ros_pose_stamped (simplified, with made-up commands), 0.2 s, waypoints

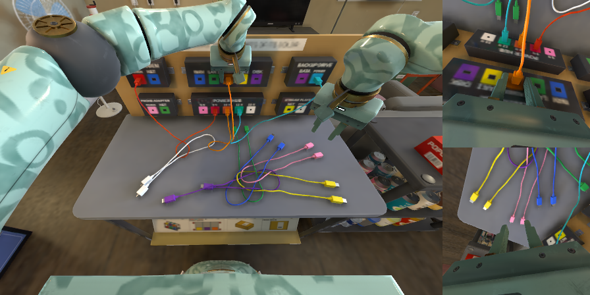R 450 -280 179, 14 -14 -98, 68 73 -1, 34. L 673 -26 212, 51 1 -86, 0 100 0, 34. Base. Head 0 51. Camera 154 0 477, 63 0 -78, 0 -100 0
right_pose: {position: {x: 0.4499, y: -0.2805, z: 0.1785}, orientation: {x: 0.364, y: 0.926, z: -0.041, w: 0.093}}
right_gripper: {position: 0.0342}
left_pose: {position: {x: 0.6728, y: -0.0256, z: 0.2116}, orientation: {x: -0.001, y: 0.964, z: 0.003, w: 0.265}}
left_gripper: {position: 0.0342}
base: {forward: 0.0000, left: 0.0000, turn_left: 0.000}
head: {pan: -0.001, tilt: 0.894}

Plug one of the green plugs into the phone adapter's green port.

right_pose: {position: {x: 0.4498, y: -0.2806, z: 0.1785}, orientation: {x: 0.364, y: 0.926, z: -0.041, w: 0.093}}
left_pose: {position: {x: 0.6675, y: -0.0258, z: 0.2139}, orientation: {x: -0.001, y: 0.964, z: 0.003, w: 0.265}}
head: {pan: 0.001, tilt: 0.893}
